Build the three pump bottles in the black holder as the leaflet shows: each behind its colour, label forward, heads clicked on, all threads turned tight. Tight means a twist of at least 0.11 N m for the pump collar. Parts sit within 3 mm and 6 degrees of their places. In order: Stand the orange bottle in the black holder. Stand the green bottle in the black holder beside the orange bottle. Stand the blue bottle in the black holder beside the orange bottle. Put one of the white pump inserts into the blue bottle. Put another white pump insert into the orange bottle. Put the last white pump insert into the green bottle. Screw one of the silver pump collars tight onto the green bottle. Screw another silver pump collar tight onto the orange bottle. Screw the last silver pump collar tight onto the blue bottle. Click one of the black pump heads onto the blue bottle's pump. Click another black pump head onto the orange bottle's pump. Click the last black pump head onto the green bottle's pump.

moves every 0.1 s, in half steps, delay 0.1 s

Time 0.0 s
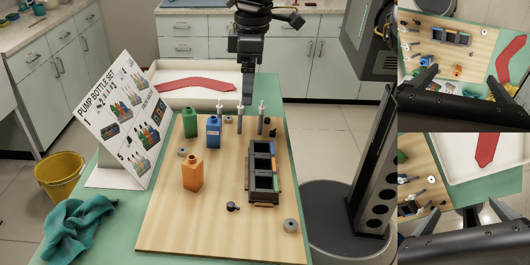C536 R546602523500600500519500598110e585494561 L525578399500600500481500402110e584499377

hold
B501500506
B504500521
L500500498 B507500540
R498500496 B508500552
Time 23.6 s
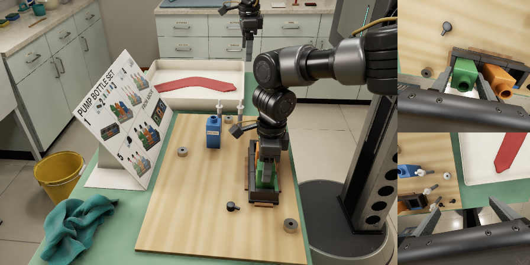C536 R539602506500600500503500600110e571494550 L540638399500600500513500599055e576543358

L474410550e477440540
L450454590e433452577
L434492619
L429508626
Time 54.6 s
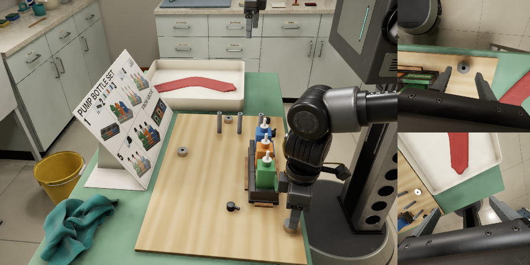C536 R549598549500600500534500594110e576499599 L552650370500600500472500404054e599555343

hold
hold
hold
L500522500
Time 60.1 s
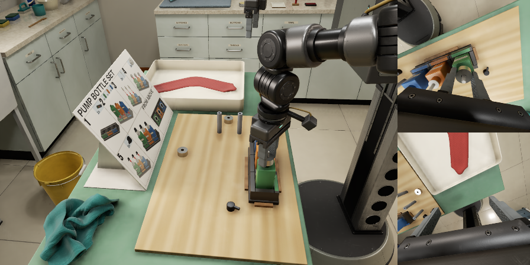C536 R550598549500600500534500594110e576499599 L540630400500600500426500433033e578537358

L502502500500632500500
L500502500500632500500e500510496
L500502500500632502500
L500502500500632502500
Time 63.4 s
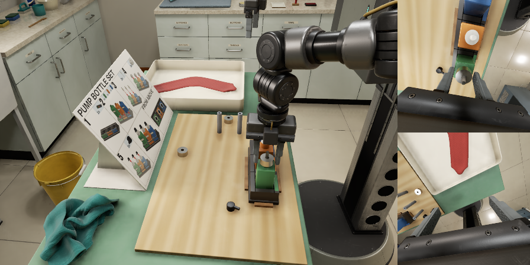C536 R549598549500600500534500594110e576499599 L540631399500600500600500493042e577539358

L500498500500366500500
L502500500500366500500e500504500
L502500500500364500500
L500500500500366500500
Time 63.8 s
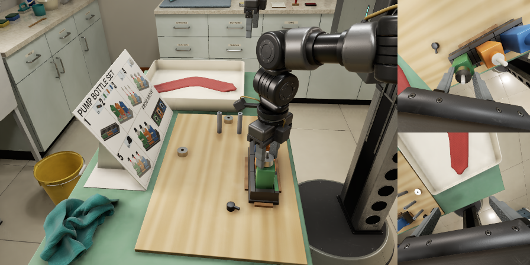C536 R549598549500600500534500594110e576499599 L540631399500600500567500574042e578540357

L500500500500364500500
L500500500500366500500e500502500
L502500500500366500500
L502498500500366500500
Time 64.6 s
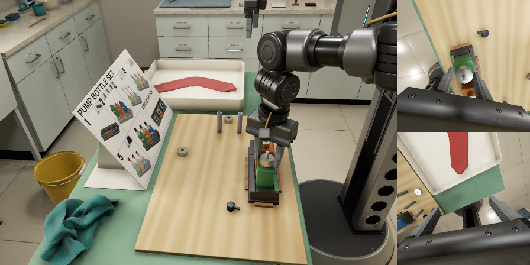C536 R550598549500600500534500594110e576499599 L540631399500600500413500549042e578543356

L500500502500416500500
L500500502500462500500
hold
L502500500500508500500
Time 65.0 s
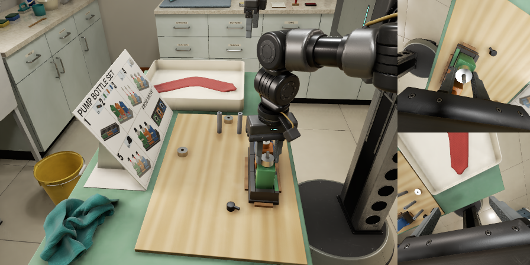C536 R549598549500600500534500594110e576499599 L540631400500600500400500492033e578543356

L500500500500550500500
L500500500500596500496e500492502
L500500498500626500500
L500500498500634500500
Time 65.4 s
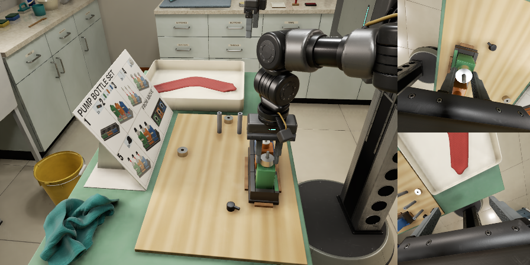C536 R549598549500600500534500594110e576499599 L540631400500600500402500521033e578543356

L500500500500636500500e500494502
L500500500500636500500
L500500500500634502500
L500502500500636502500e500492502
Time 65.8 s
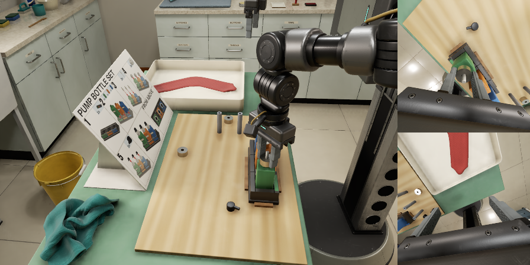C536 R550598549500600500534500594110e576499599 L540631399501600500455500589033e578542357

L498500500500636500500
L498500500500634500500
L498500502500632500500
L500502502502634500500e502494500
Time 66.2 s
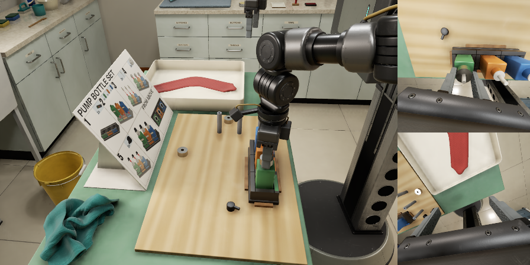C536 R550598549500600500534500594110e576499599 L540631399500600500543500591033e577540357

L500502502502632500500
L500502502500634500500
L500502502500634500500e498494504
L500502502500636500500
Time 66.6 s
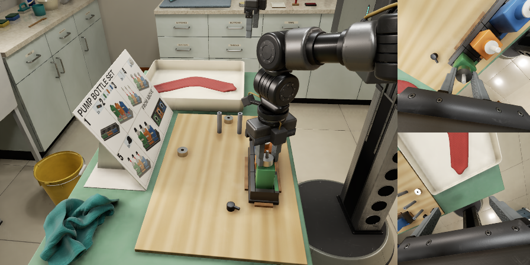C536 R550598549500600500534500594110e576499599 L540631399500600500597500524033e577540357

L500502502502634500500
L500502500500626500500e500494502
L500502500500584500500
L500500500500538500500
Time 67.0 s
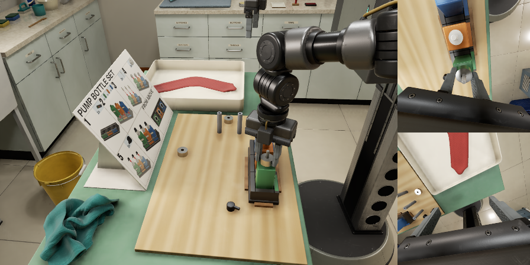C536 R550598549500600500534500594110e576499599 L540631399500600500580500440033e577538358

hold
hold
hold
L500500502500500500510
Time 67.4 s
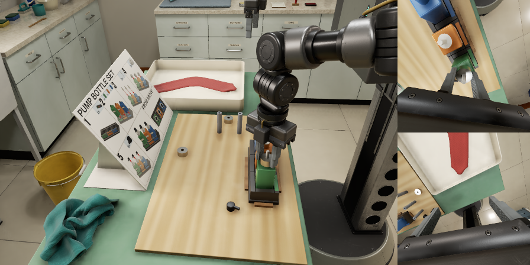C536 R549598549500600500534500594110e576499599 L540631399500600500569500427033e577538358

L500500502500500500509
hold
hold
L500500498500476500500
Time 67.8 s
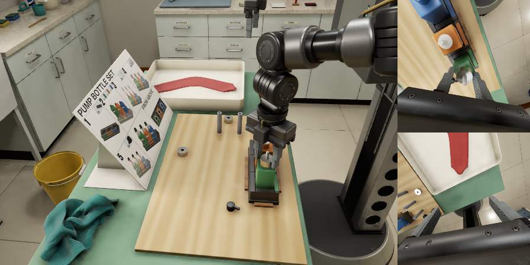C536 R549598549500600500534500594110e576499599 L540631400500600500569500427042e577538358

L500500498500432500500
L500500500500396500500
L502500500500380500500e502506496
L500500500500380500500
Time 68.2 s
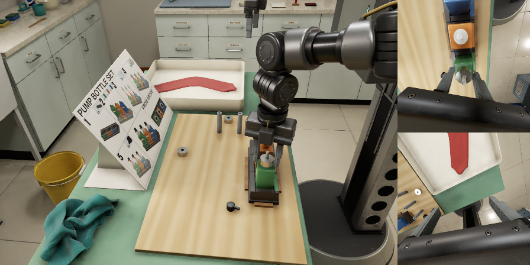C536 R550598549500600500534500594110e576499599 L540631400500600500594500466042e577539358

L500500500500378500500e502500498
L500500500500380500500
L500500500500378500500
L502500498500380500500
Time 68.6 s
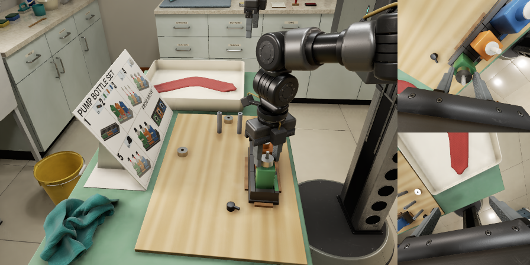C536 R550598549500600500534500594110e576499599 L540631399500600500589500545042e577539358

L500500500500380500500e502502496
L502500500500380500500
L500498500500378500500
L502500500500378500500
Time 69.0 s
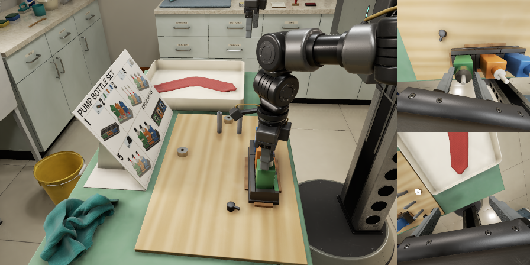C536 R549598549500600500534500594110e576499599 L540631399500600500529500596042e578541357

L500500500500378500500e500500500
L500500500500380500500
L500498500500380500500
L502500500500380498500
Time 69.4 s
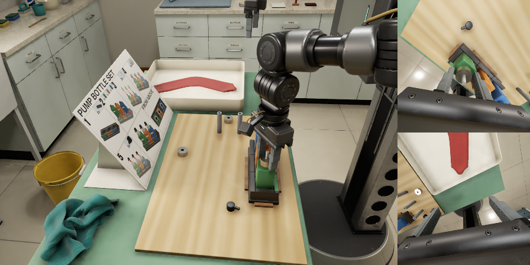C536 R549598549500600500534500594110e576499599 L540631399500600500450500587042e578541357

L502500502500380498500
L500500500500404500487e500500500
L500500500500446500500
hold
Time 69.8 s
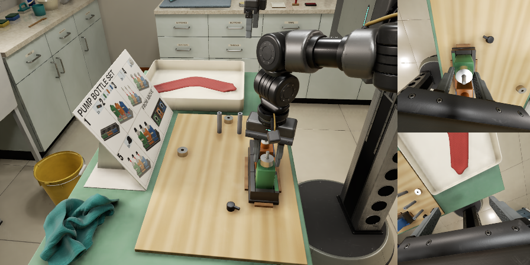C536 R549598549500600500534500594110e576499599 L540631399500600500406500533040e578543356

hold
L500500500498526500500
L500500500500568500495
L500500500500602500500
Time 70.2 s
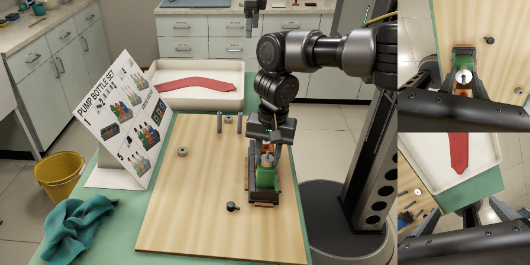C536 R549598549500600500534500594110e576499599 L540631399500600500408500540033e578543356

L500500500500616500500e500492502
L500500500500618500500
L500500500500620500500
L500500500500620500500
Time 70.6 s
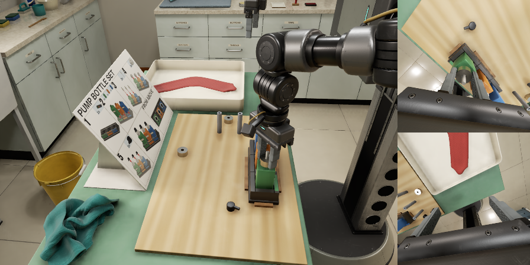C536 R549598549500600500534500594110e576499599 L540632399500600500461500592033e577542357

L500500500500618500500e500490502
L500500500500618500500
L500500502500620500500
L500500502500618500500
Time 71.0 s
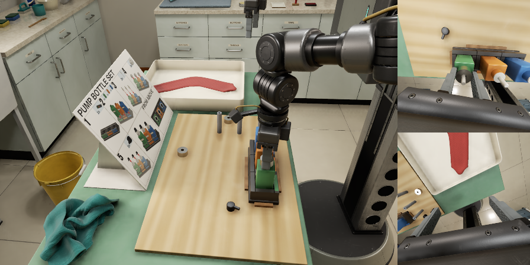C536 R549598549500600500534500594110e576499599 L540632399500600500539500592033e577541357

L500500502502618500500e502494500
L500500500502620500500
L500500500502620500500
L500500502500620500500
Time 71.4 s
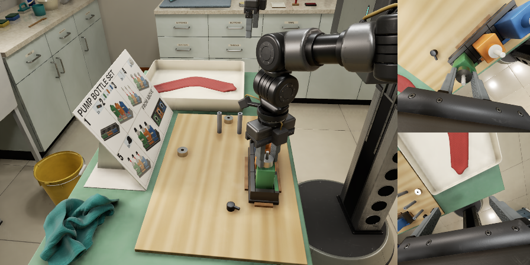C536 R549598549500600500534500594110e576499599 L540632399500600500593500537033e577540358

L500500502500618500500e498494504
L500500502500614500500
L500500502502604500500
L500498500500586500500e500492502
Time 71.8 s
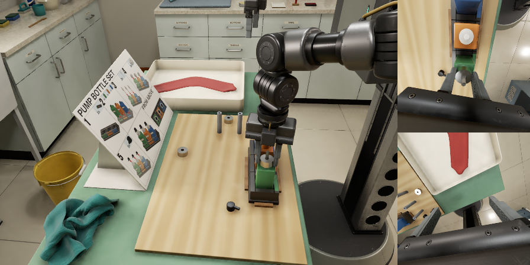C536 R550598549500600500534500594110e576499599 L540632400500600500592500461034e577539358

L500498500500562500500
L498498500500538500500
L500500502500522500500
L500500502500512500500
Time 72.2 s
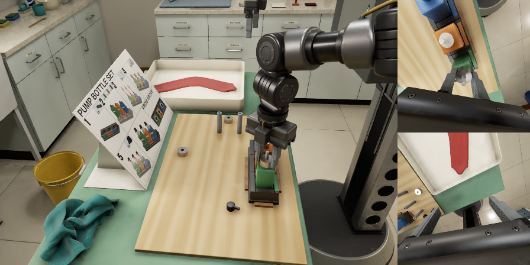C536 R549598549500600500534500594110e576499599 L540632399500600500571500430033e577538358

hold
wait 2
L500500500500502500511
hold
hold
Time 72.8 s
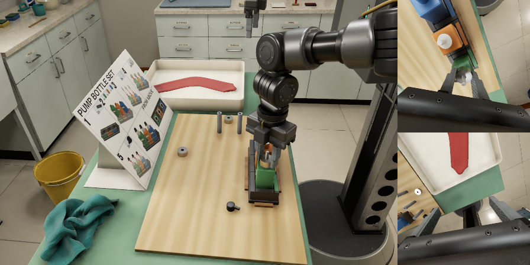C536 R550598549500600500534500594110e576499599 L540632400500600500569500428033e577538358

hold
hold
hold
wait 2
L500472502500498500500
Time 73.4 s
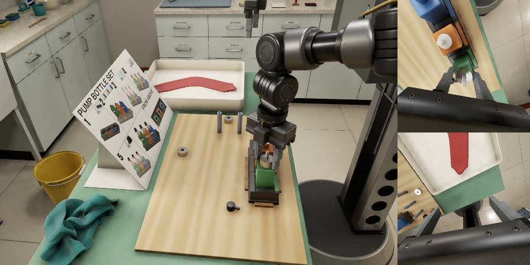C536 R549598549500600500534500594110e576499599 L540632400500600500569500427044e577538358

L499440510500492500500
L495410532500476502500
L491404557500456500510e489438533
L484432589500428500500e459446561
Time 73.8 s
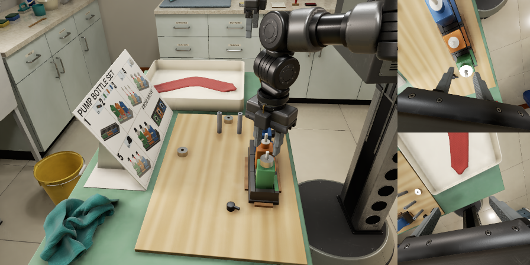C536 R550598549500600500534500594110e576499599 L539620403500600500576500435044e578533359

L478472615500406498500e433464581
L477514629500396498500e416492593
L475532630500394500500e413508601
L477542627500394500500e419518600
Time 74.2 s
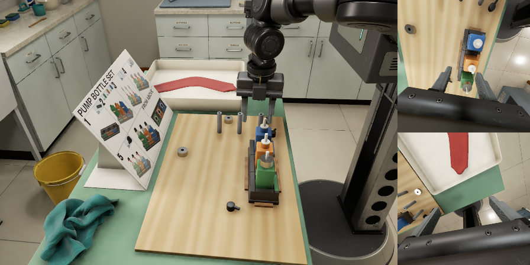C536 R549598549500600500534500594110e576499599 L535615425500600499599500490054e567526373

L477542629502392502500
L477542629502392502500
L477542629502392500500
L477542627500394500500
